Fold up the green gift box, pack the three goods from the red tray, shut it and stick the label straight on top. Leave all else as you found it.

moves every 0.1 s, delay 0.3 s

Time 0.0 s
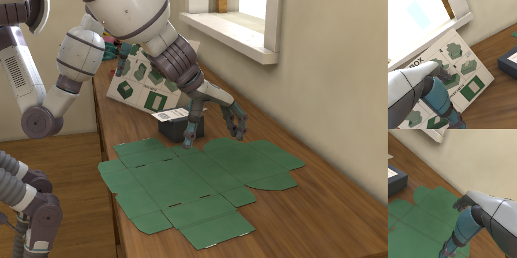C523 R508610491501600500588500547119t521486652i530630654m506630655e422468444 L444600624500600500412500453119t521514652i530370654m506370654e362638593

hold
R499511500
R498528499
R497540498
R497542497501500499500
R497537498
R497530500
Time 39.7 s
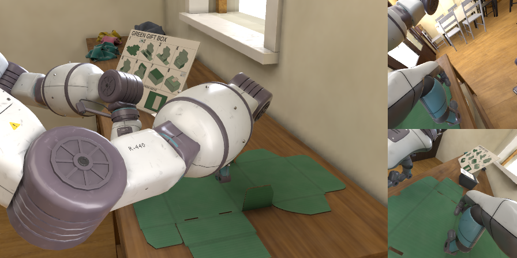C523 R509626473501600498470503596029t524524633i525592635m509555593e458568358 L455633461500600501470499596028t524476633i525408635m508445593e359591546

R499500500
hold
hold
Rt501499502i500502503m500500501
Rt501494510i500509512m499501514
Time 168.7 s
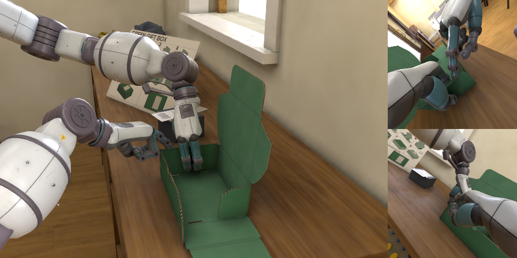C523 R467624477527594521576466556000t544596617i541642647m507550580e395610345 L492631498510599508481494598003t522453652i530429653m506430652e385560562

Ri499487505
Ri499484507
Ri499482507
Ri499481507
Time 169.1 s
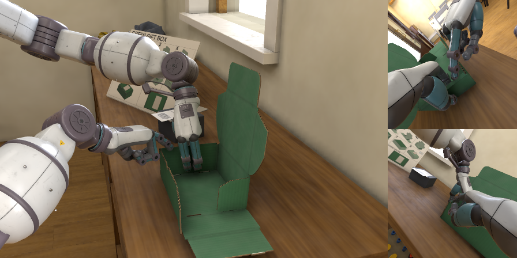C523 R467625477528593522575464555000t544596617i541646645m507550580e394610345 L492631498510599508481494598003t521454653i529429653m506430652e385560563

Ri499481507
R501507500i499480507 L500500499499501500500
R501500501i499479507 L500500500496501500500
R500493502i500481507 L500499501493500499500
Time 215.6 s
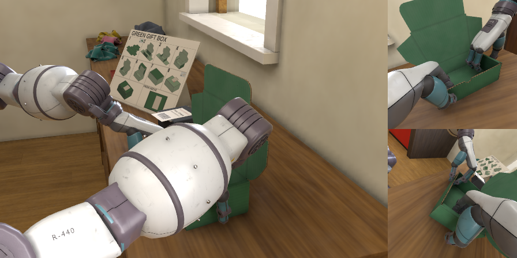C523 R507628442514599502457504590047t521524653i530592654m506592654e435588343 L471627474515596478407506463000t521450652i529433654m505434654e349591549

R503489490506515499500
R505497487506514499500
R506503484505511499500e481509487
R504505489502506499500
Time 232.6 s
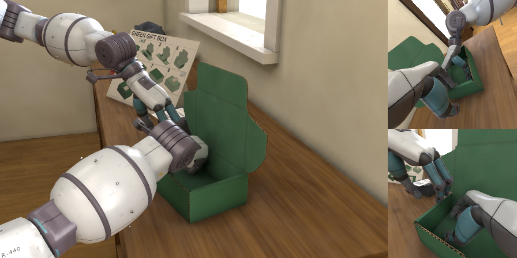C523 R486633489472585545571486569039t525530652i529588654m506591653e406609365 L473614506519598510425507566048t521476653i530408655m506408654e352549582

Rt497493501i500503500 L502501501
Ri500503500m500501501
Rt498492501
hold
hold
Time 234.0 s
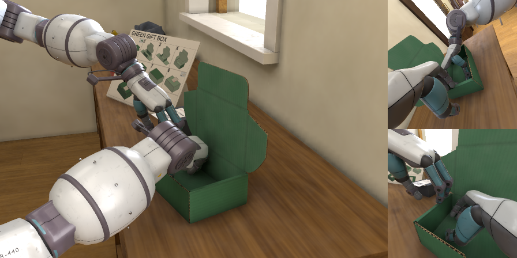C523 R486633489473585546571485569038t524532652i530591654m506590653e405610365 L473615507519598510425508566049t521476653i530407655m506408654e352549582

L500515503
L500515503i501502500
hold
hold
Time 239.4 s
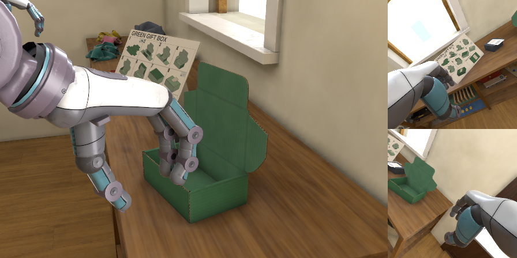C523 R482564355519597515577476559048t522524653i529592655m505592654e369576283 L341566635510599504407511466062t521483653i530401654m506401654e297425564

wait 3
B500502499
B500505497
B499508496
B499511495
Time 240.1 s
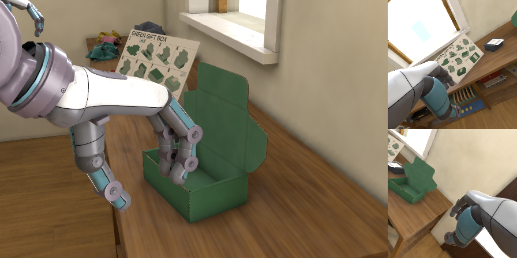C523 R482564356519597514577476559048t522524653i529592655m505592654e369576283 L341566635510599504407511466062t521483653i530401654m506401654e297425564

B499513494
B499515493
B499518492
R500500500 B499520490
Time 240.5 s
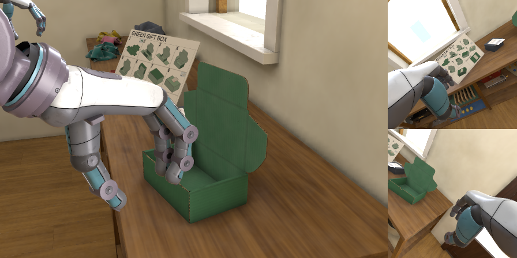C523 R480564357519597514577476559048t522524653i529592655m505592654e366576286 L342566637510599504406511467062t521483653i530401654m506401654e297425568

B499522489
B498525488
B498527487
B498529486
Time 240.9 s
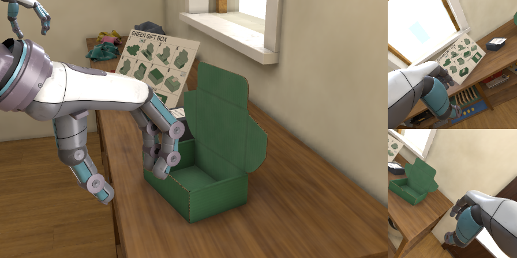C523 R476564360519597514579476557048t522524653i529592655m505592654e360576292 L345566644510599504406511469062t521483653i530401654m506401654e298425575

B499530485
B498532485
B498534484
B498535483
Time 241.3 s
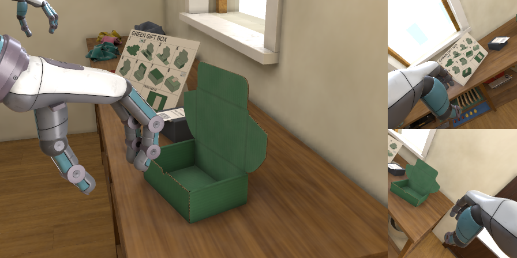C523 R469564365520597513581476554048t522524653i529592655m505592654e351576302 L349566654511599503404511472062t521483653i530401654m506401654e300425587

B498536482
B498538482
B498539481
B498539481
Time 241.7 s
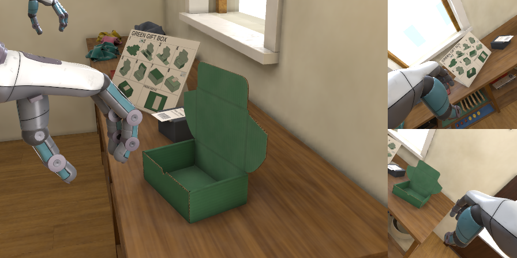C523 R462564372521597512583476550048t522524653i529592655m505592654e340576314 L356566667511599503403511477062t521483653i530401654m506401654e303425602

B498540481
B498541481
B498541480
B498541480
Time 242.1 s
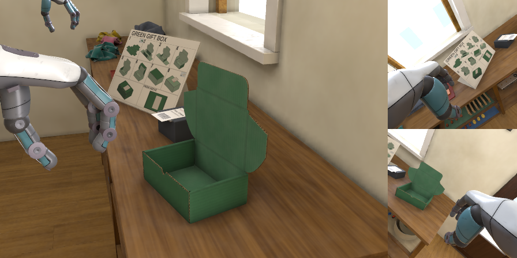C523 R453564381521597511586476545048t522524653i529592655m505592654e329576330 L364566681511599502402511482062t521483653i530401654m506401654e308425619

B498541480
B498541480
B498540480
B498540481
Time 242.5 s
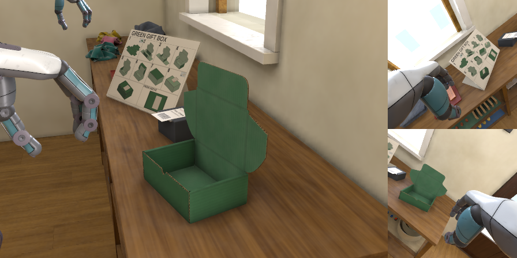C523 R445564391522597510588476540048t522524653i529592655m505592654e318576347 L373566695511599501401511488062t521483653i530401654m506401654e313425637

B497539481
B497538482
B498537482
B498536483
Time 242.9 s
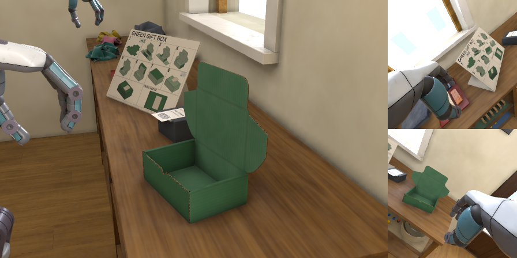C523 R437564400522597508591476535048t522524653i529592655m505592654e307576364 L383566709511599501401511494062t521483653i530401654m506401654e320425654

B498535483
B498534484
B499532484
B499530485
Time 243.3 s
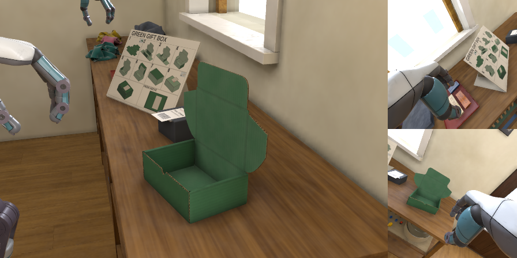C523 R430564409523597507592476530048t522524653i529592655m505592654e299576381 L391566719511599500401511499062t521483653i530401654m506401654e327425669

B498528487
B498526488
B499523489
B499521489
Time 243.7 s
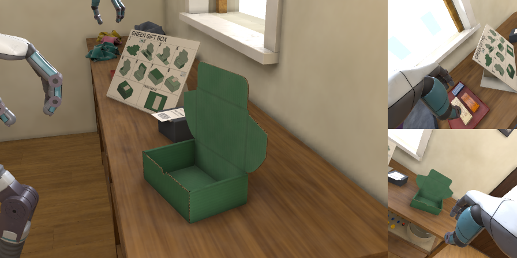C523 R424564419523597506594476525048t522524653i529592655m505592654e292576395 L402566731511599499401511504062t521483653i530401654m506401654e334425682

B499519491
B499517492
B499515493
B499512494
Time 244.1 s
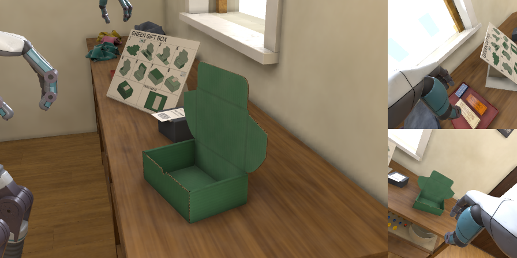C523 R421564425523597505595476522048t522524653i529592655m505592654e288576406 L408566738511599499401511507062t521483653i530401654m506401654e339425692

B499509495
B499507497
B500504498
hold
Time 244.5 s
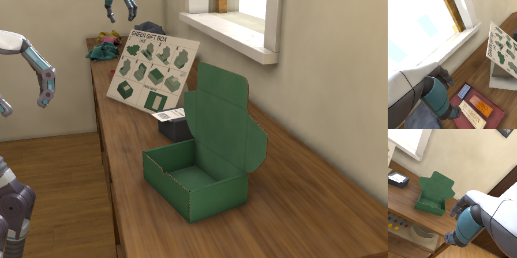C523 R419564429523597505595476520048t522524653i529592655m505592654e285576413 L413566742511599499401511509062t521483653i530401654m506401654e343425698

hold
hold
hold
hold
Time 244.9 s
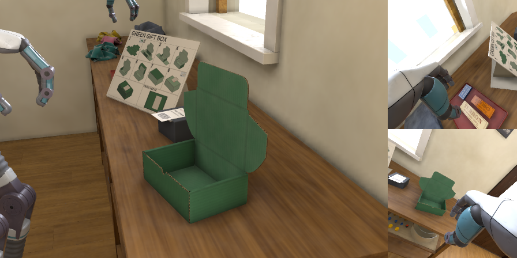C523 R418564431523597505595476520048t522524653i529592655m505592654e284576416 L415566743511599499401511510062t521483653i530401654m506401654e344425699

hold
hold
hold
L500501499500501500500t500499500
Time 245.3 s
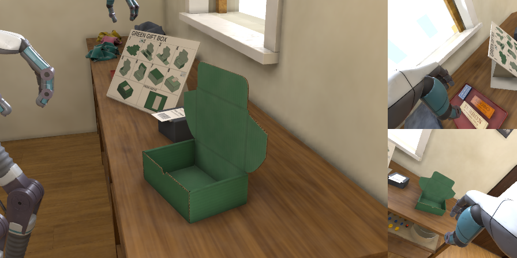C523 R418564430523597505595476520048t522524653i529592655m505592654e284576415 L415566743511599499401511510062t521483653i530401654m506401654e344425699

L502509497502507500500
L505517495503513499500t501493500i499504500m500502500
L506522494503517499500t500499500i499501500m500501500
L506522495504517499500t500496500i500502500m500501500
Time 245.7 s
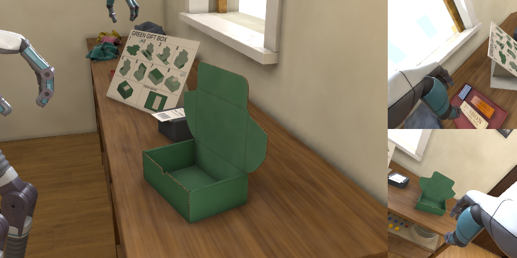C523 R418564430523597505595476520048t522524653i529592655m505592654e284576416 L415566743511599499401511512062t521483653i530401654m506401654e344425700

L505522493504517499500t500501500m500501500
L505521493504517499500t500501500
L505520493504517499500m500501500
L506521494504517499500
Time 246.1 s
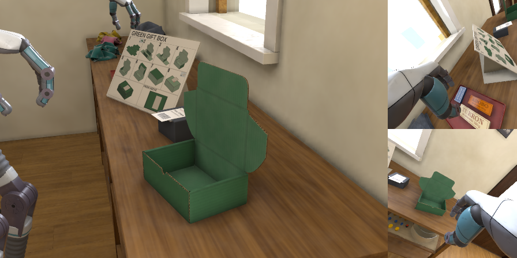C523 R418564431523597505595476520048t522524653i529592655m505592654e284576416 L417575741512599502407511536056t522479653i530403654m506402654e346432704

L506522493503516499500
L506522494504516499500
L505521494504517499500
L505520493504517499500
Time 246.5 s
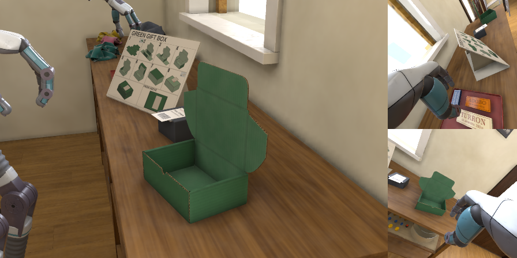C523 R418564430523597505595476520048t522524653i529592655m505592654e284576415 L419584738515599504420509559057t521480653i530403654m506403654e350440709

L505521493504517499500
L506521493504517499500
L506521494504516500500
L505522494504516500500
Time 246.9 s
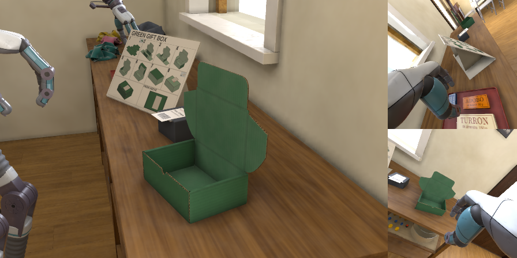C523 R418564431523597505595476520048t522524653i529592655m505592654e284576415 L421592735517598506434507575057t521481653i530403654m506403654e354448712

L505521494504517499500
L505519494503516499500
L503512496502509500500
L501504499501503500500
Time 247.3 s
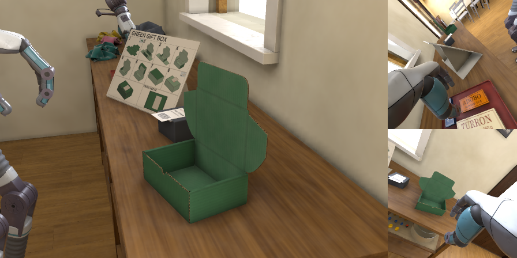C523 R418564430523597505595476520048t522524653i529592655m505592654e284576415 L424603732520598507458502591057t521481653i530403654m506403654e358457715

hold
hold
hold
hold
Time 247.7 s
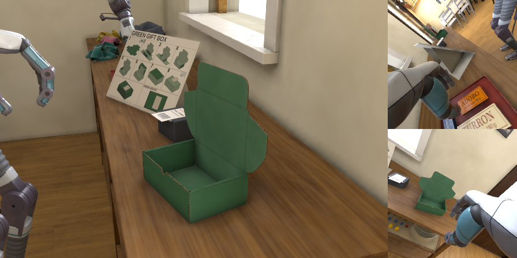C523 R418564431523597505595476520048t522524653i529592655m505592654e284576415 L425607731521597507469500595057t521481653i530403654m506403654e360462716

L500522498
L499542496
L498548496
L499539499
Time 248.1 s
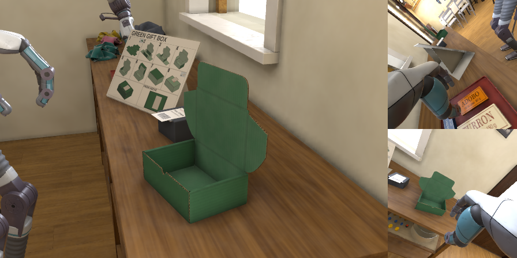C523 R418564430523597505595476520048t522524653i529592655m505592654e284576415 L425607731521597507469500595057t521481653i530403654m506403654e360462716

L499530499
L499523499
L500517500
L500514499
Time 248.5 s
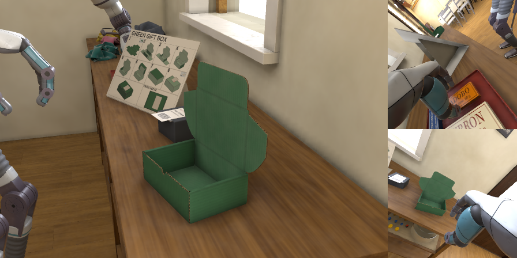C523 R418564431523597505595476520048t522524653i529592655m505592654e284576416 L425626730521598507469500595057t521481653i530403654m506403654e360477720

L500508500
Li500499501
hold
hold
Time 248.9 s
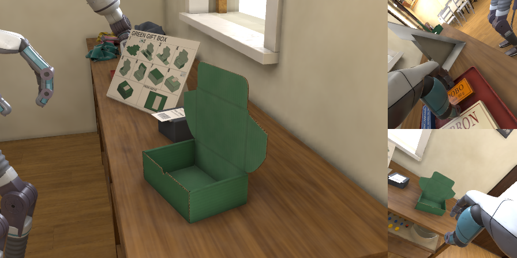C523 R418564430524597505595476520048t522524653i529592655m505592654e284576415 L425632730522597506469501595057t521481653i530404654m506403654e359485722

Lt500497500i500502500m500503500
Lt500493500i500506500m500507500
Lt500490500i500509500m500509500
Lt500495500i500503500m500501500
Lt501485498i500510499m500503499
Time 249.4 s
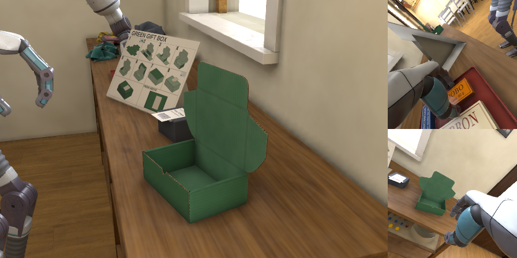C523 R418564430523597505595476519048t522524653i529592655m505592654e284576416 L425632730522597505469502595056t521480653i529405654m506404654e359485722

Lt502475494i500517497m500507497
Lt502473493i500520496m501510497
Lt502473493i500522496m501513497
Li500523495
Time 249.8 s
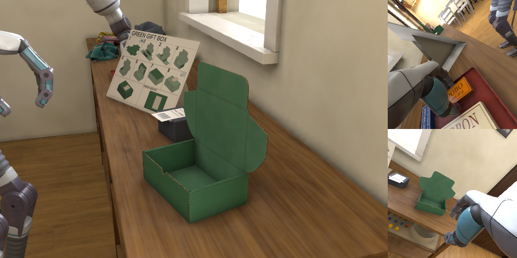C523 R418564430523597505595476519048t522524653i529592655m505592654e284576416 L425632729522597505469502595046t521474653i529407654m506407655e359485722

hold
Li500521496
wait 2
L500506502e493505502
Le492505502
Le494506502
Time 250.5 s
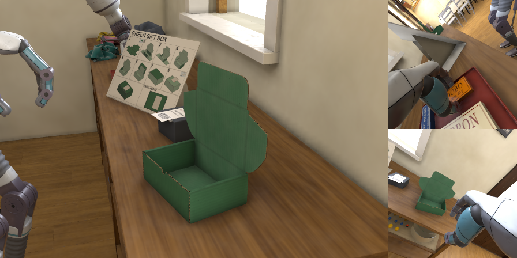C523 R418564430523597505595476519048t522524653i529592655m505592654e284576416 L425632729522597505469502595044t522472653i529408654m506408654e359485722

hold
L501506502e494506502
Le492506502
hold
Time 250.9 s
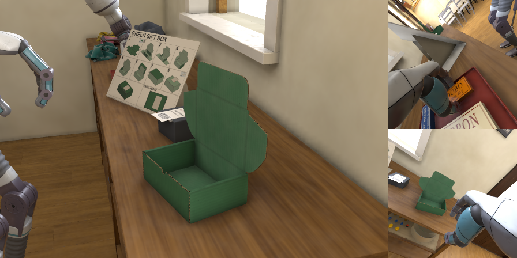C523 R418564430523597505595476519048t522524653i529592655m505592654e284576415 L425632729522597505469502595044t522472653i529408654m506408654e357486722

Le494504501
hold
Le494507502
L501506502
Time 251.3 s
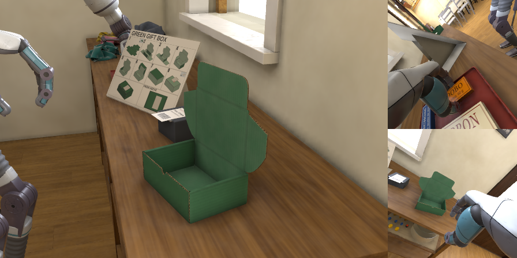C523 R418564430524597505595476519048t522524653i529592655m505592654e284576415 L425632729522597505469502595044t522472653i529408654m506408654e354488723

Le495505501
Lt501473493
L501506501502500500500e495505501
Le494507502
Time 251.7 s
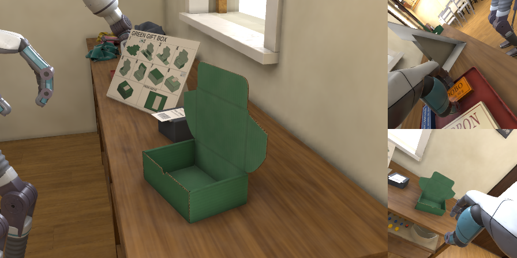C523 R418564430524597505595476520048t522524653i529592655m505592654e284576415 L425632729522597505469502595044t522472653i529408654m506408654e352489723

hold
Le496505501
L500506501
Le497506501
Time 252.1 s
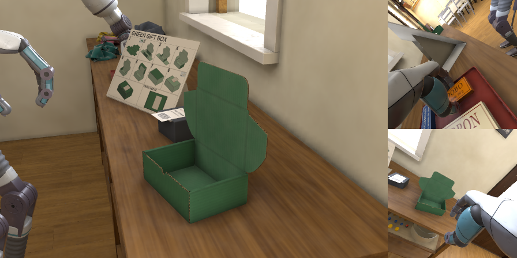C523 R418564430524597505595476520048t522524653i529592655m505592654e284576416 L425632729522597505469502595044t522473653i530409654m506409654e350491724

hold
Le496506501
L501505502
Le496506501
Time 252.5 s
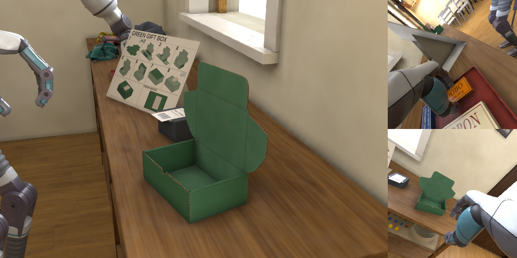C523 R418564430523597505595476519048t522524653i529592655m505592654e284576416 L425632729522597505469502595044t522473653i529409654m506409654e348492724

hold
L501505501502500500500e495506501
Le495506501
hold
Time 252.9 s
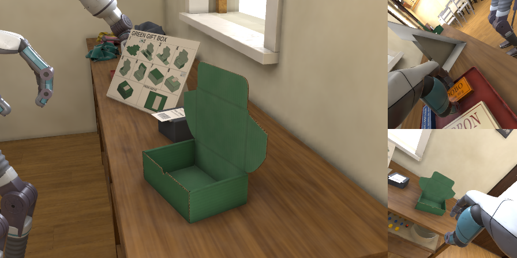C523 R418564430524597505595476520048t522524653i529592655m505592654e284576415 L425632729522598505469502595044t522473653i530409654m506409654e346493724

Le495503500
L501505502
Le495507501
L501504502
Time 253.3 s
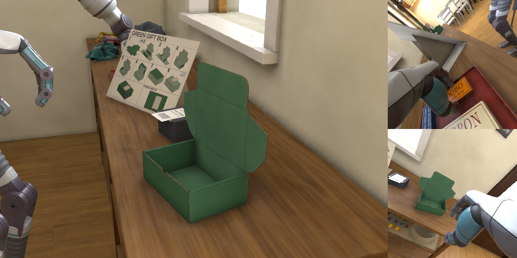C523 R418564430524597505595476519048t522524653i529592655m505592654e284576416 L425632729522597506469501595044t522473653i529409654m506409654e344495725

Le493504500
hold
Le493505500
Le494507501
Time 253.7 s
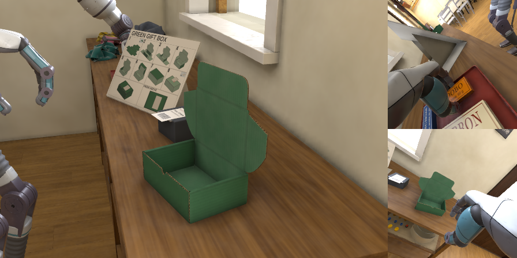C523 R418564430524597505595476520048t522524653i529592655m505592654e284575416 L425632730522597506469501595044t522473653i529409654m506409654e342496725

Lt501472492
L500504502e494505500
L499503501e491507500
L499503501502500500500e490507500
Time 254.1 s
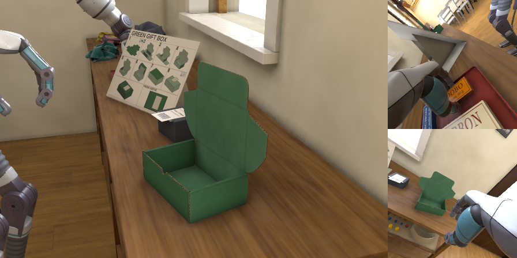C523 R418564430524597505595476520048t522524653i529592655m505592654e284576415 L425632729522597506469501595044t521473653i529409654m506409654e339499725

Le492505500
L499503502e492507500
L500495502e489506500
L500482502
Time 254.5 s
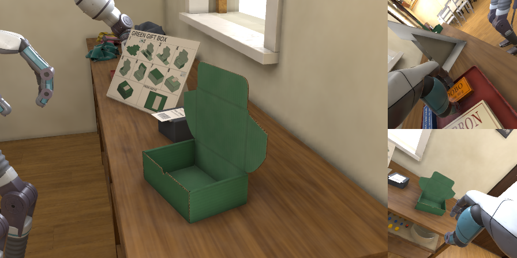C523 R418564430523597505595476520048t522524653i529592655m505592654e284576415 L425632729522597506469501595044t521473653i529409654m506409654e336501725

L499466500
L499453499
L499446499e471488498
L500444499e472488497
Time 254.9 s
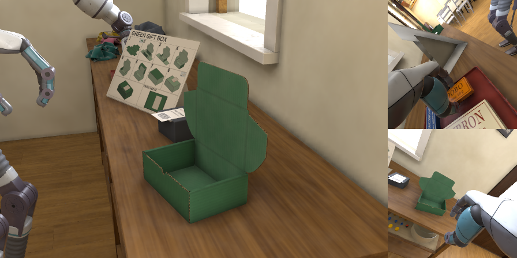C523 R418564431523597505595476520048t522524653i529592655m505592654e284576415 L425628730521597507469500595044t521473653i529409654m506409655e331503725

L502445498e477489497
L505446496e482489497
L507446494e485489497
L507445493e490490498
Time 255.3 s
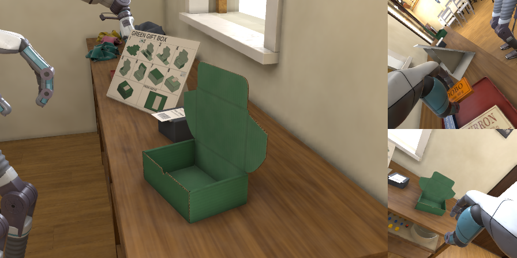C523 R418564430523597505595476520048t522524653i529592655m505592654e284576415 L425605730522597508469499595044t521473653i529409654m506409655e319497724

L507447489e490491498
L509450482e493492498
L511454475499499500500e495493498
L513456470e498494499
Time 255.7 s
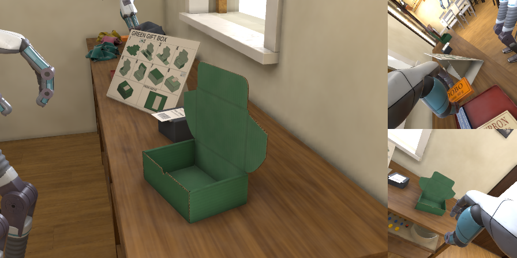C523 R418564430523597505595476520048t522524653i529592655m505592654e284576415 L428581727522597508469499595044t521473653i529409654m506409655e312492723

L515462463499499500500e501494500
L516474457e506496501
L516485451499499500500e511499502
L517489449e512498502
